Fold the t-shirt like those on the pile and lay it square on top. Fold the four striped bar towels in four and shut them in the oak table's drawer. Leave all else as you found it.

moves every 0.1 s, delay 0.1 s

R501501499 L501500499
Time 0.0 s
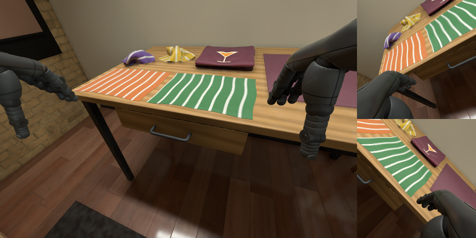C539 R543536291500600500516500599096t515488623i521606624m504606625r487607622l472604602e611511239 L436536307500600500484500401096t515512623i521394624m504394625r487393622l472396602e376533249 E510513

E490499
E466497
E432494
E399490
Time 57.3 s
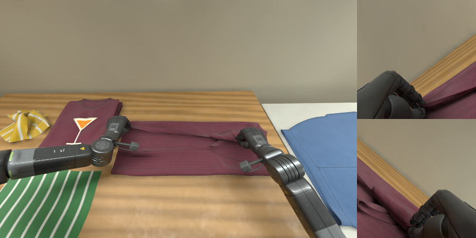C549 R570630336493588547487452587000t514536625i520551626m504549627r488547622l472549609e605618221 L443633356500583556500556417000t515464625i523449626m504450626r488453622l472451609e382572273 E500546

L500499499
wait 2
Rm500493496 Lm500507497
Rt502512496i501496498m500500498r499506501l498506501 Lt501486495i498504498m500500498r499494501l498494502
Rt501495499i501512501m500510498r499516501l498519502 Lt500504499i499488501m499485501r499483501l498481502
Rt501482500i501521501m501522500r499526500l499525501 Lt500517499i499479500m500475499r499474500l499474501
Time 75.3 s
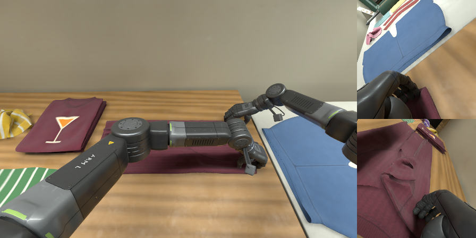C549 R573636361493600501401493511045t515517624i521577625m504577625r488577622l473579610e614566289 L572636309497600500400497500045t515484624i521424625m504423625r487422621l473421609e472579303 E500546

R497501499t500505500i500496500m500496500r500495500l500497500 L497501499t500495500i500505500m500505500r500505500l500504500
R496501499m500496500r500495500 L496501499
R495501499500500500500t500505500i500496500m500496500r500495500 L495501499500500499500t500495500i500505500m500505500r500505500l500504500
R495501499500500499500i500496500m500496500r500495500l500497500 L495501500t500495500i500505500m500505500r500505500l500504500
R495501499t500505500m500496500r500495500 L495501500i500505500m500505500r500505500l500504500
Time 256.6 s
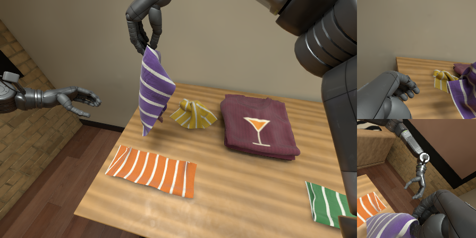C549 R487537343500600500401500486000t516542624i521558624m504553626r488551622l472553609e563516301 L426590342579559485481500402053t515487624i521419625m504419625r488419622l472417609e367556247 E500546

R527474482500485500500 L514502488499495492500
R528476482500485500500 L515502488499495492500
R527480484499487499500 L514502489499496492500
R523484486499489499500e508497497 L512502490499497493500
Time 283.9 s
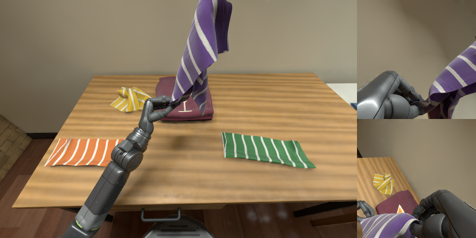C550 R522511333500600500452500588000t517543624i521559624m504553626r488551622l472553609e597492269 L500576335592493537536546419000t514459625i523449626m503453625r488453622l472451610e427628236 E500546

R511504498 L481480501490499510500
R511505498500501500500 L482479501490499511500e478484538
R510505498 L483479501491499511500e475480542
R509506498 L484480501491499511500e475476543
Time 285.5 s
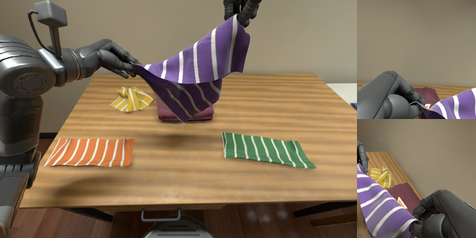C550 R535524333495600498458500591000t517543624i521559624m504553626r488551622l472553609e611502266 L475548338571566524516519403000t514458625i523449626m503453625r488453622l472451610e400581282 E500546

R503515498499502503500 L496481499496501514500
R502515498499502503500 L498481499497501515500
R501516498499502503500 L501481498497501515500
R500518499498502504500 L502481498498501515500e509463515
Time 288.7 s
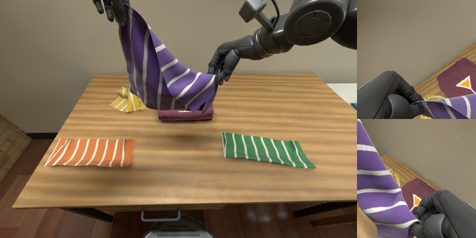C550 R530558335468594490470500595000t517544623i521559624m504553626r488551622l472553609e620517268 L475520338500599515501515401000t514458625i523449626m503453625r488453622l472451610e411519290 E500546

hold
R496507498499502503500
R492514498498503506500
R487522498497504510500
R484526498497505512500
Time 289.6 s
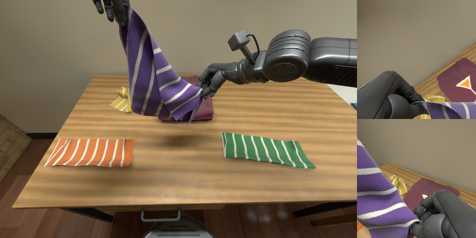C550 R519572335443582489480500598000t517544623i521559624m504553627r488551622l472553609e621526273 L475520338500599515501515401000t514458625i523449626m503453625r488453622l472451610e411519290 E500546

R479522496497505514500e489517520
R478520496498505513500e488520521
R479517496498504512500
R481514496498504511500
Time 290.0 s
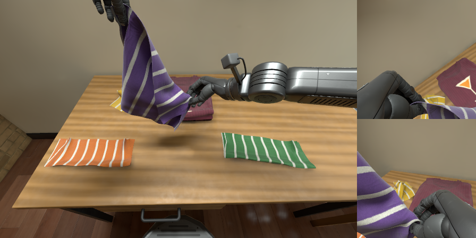C550 R511580334429570490486500599000t517544623i521559624m504553627r488551622l472553609e620534278 L475520338500599515501515401000t514458625i523449626m503453625r488453622l472451610e411519290 E500546

R485510496499503509500
R489508496499502506500
hold
R497502497500500501500
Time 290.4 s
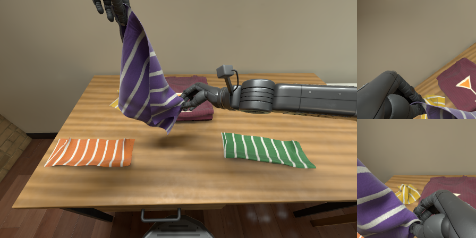C550 R506582334423563491489500599000t517544623i521559624m504553627r488551622l472553609e619542280 L475520338500599515501515401000t514458625i523449626m503453625r488453622l472451610e411519289 E500546

hold
hold
hold
hold
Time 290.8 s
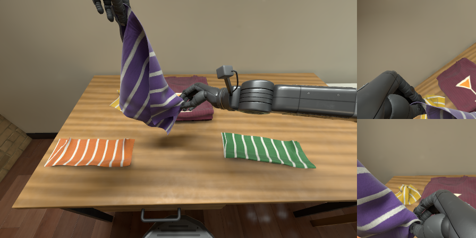C550 R506582334422562492489500599000t517544623i521559624m504553627r488551622l472553609e619542280 L475520338500599515501515401000t514458625i523449626m503453625r488453622l472451610e411519290 E500546

R499503497
hold
hold
hold
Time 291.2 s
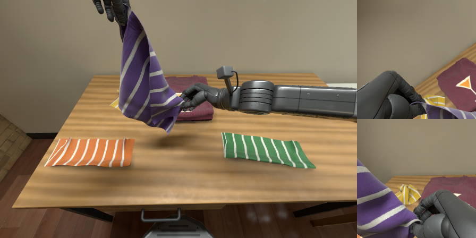C550 R506582334422562492489500599000t517544623i521559624m504553627r488551622l472553609e619542280 L475520338500599515501515401000t514458625i523449626m503453625r488453622l472451610e411519290 E500546

Rt502524488
Rt500513493i499495498m500497497r499506501l499505501
Rt499490500i499509501m500512499r500514501l498514502
Rt498472501i500519501m500524499r500525501l499523501
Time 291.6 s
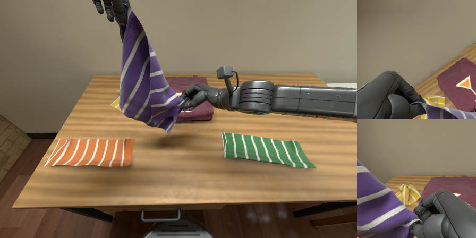C550 R506582334422562492489500599000t517544622i521561624m504555626r487557623l471558610e619542280 L475520338500599515501515401000t514458625i523449626m503453625r488453622l472451610e411519290 E500546

Rt498467502i500521501m500521500r501525499l501524499
Rt499476501i500514500m500515499r500517499
Rt500490500i500505500m500508500l502508499
hold
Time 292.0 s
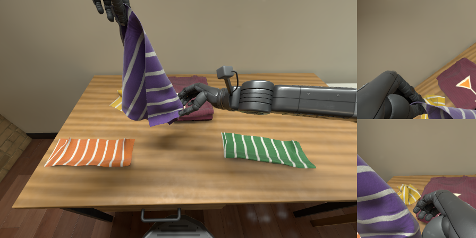C550 R506582334422562492489500599051t515514624i521581625m504578625r487581622l472582609e619542280 L475520338500599515501515401000t514458625i523449626m503453625r488453622l472451610e411519290 E500546

hold
hold
hold
hold
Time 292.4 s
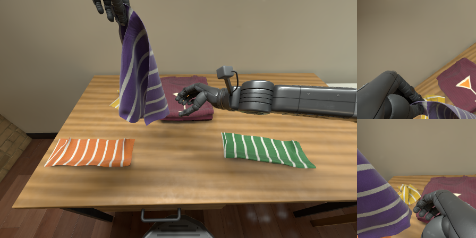C550 R506582334422562492489500599053t515513624i521581625m504581626r487581622l473582609e619542280 L475520338500599515501515401000t514458625i523449626m503453625r488453622l472451610e411519290 E500546

R500503497
R505503497499500502500
R511503497499500505500
R513504497499501507500
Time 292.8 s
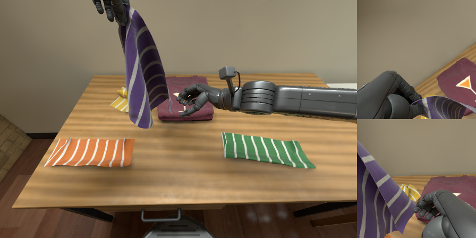C550 R509582334420560491489500599053t515513624i521581625m504581626r487581622l473582609e621543278 L475520338500599515501515401000t514458625i523449626m503453625r488453622l472451610e411519289 E500546

R514505496499502507500
R512506495499503508500
R511505494500504508500
R511507494499504509500
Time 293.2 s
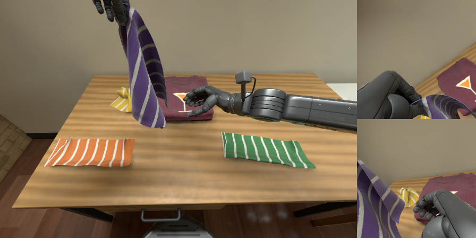C550 R514583334414551494493500600053t515513624i521581625m504581626r487581622l473582609e626551272 L475520338500599515501515401000t514458625i523449626m503453625r488453622l472451610e411519290 E500546

R511507494499504509500
R511507494499505509500
R510507494500505508500
R510507494500504508500
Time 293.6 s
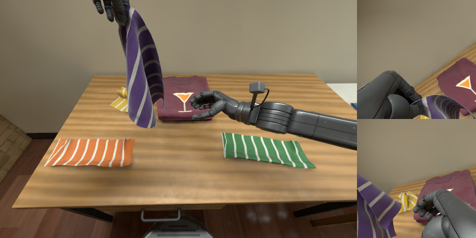C550 R519585333409541500500500600053t515513624i521581625m504581626r487581622l473582609e630560264 L475520338500599515501515401000t514458625i523449626m503453625r488453622l472451610e410519290 E500546

R511508494500503508500
R511508493500504509500
R511508493500504508500
R510509492500504508500
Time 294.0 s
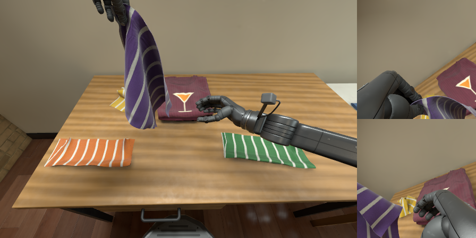C550 R524587332405530505505500600053t515513624i521581625m504581626r487581622l473582609e633568256 L475520338500599515501515401000t514458625i523449626m503453625r488453622l472451610e411519290 E500546

R510509492501504508500
R510510491501504508500
R511510491501504508500
R510511490500504509500
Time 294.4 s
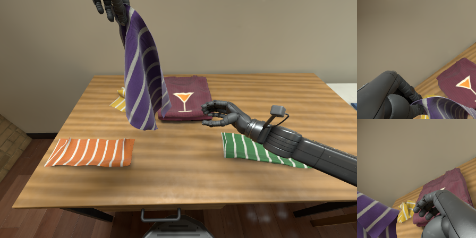C550 R528589330403520510510500599053t515513624i521581625m504581626r487581622l473582609e633578247 L475520338500599515501515401000t514458625i523449626m503453625r488453622l472451610e411519290 E500546

R510511490500504508500
R507508492500503506500
R503504495
hold
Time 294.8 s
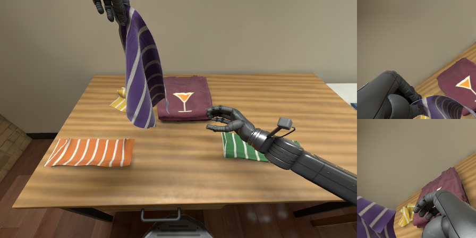C550 R531591328402512514514500599053t515513624i521581625m504581626r487581622l473582609e632585240 L475520338500599515501515401000t514458625i523449626m503453625r488453622l472451610e410519290 E500546

hold
hold
hold
hold
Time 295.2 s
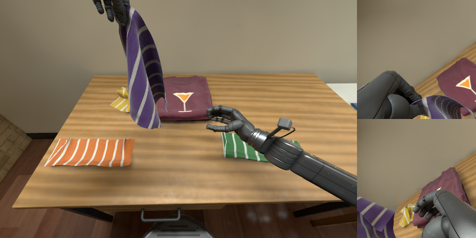C550 R531591328402512514514500599053t515513624i521581625m504581626r487581622l473582609e632585240 L475520338500599515501515401000t514458625i523449626m503453625r488453622l472451610e411519290 E500546

hold
hold
hold
hold
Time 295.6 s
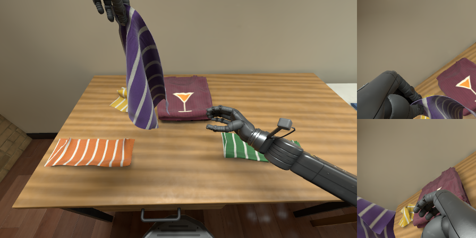C550 R531591328402512514514500599053t515513624i521581625m504581626r487581622l473582609e632585240 L475520338500599515501515401000t514458625i523449626m503453625r488453622l472451610e411519290 E500546

hold
hold
hold
hold
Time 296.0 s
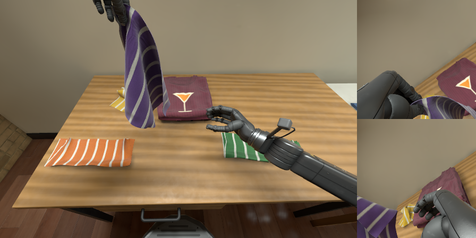C550 R531591328402512514514500599053t515513624i521581625m504581626r487581622l473582609e632585240 L475520338500599515501515401000t514458625i523449626m503453625r488453622l472451610e411519290 E500546

hold
hold
hold
hold
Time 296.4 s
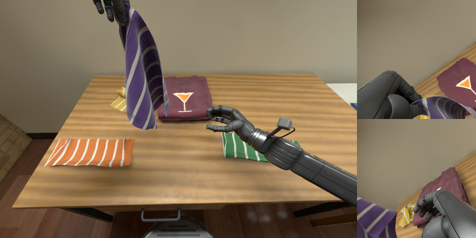C550 R531591328402512514514500599053t515513624i521581625m504581626r487581622l473582609e632585240 L475520338500599515501515401000t514458625i523449626m503453625r488453622l472451610e411519290 E500546

hold
hold
hold
hold
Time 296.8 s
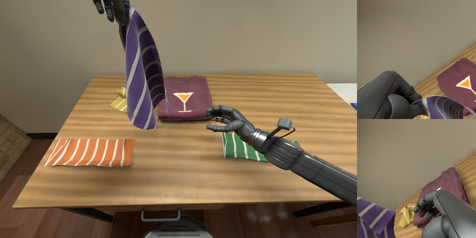C550 R531591328402512514514500599053t515513624i521581625m504581626r487581622l473582609e632585240 L475520338500599515501515401000t514458625i523449626m503453625r488453622l472451610e411519290 E500546

hold
hold
hold
hold
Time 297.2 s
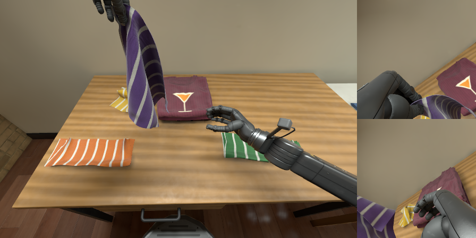C550 R531591328402512514514500599053t515513624i521581625m504581626r487581622l473582609e632585240 L475520338500599515501515401000t514458625i523449626m503453625r488453622l472451610e411519290 E500546

hold
hold
hold
hold
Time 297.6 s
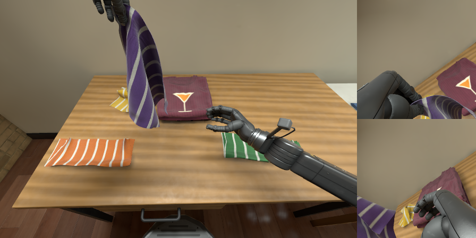C550 R531591328402512514514500599053t515513624i521581625m504581626r487581622l473582609e632585240 L475520338500599515501515401000t514458625i523449626m503453625r488453622l472451610e411519290 E500546

hold
hold
hold
hold
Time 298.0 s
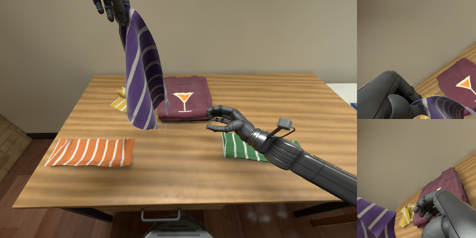C550 R531591328402512514514500599053t515513624i521581625m504581626r487581622l473582609e632585240 L475520338500599515501515401000t514458625i523449626m503453625r488453622l472451610e411519290 E500546

hold
hold
hold
hold
